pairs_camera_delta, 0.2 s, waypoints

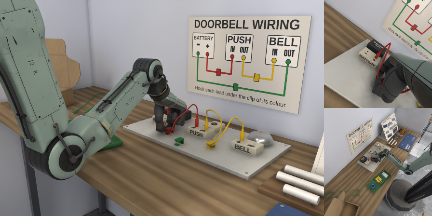R 18 82 1004, -4 95 32, 68 -20 71, 0, tips 23 45 129, 25 62 131, 8 53 79, -14 51 70. Camera 377, 0 -96 -29

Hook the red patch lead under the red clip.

position x=+1 y=-1 z=+1 rotation rx=+0.1 ry=+0.0 rz=-0.1 thumb thumb_x=+0 thumb_y=+3 thumb_z=-1 index index_x=+0 index_y=-4 index_z=-2 middle middle_x=+0 middle_y=+0 middle_z=+0 ring ring_x=+0 ring_y=-1 ring_z=+1
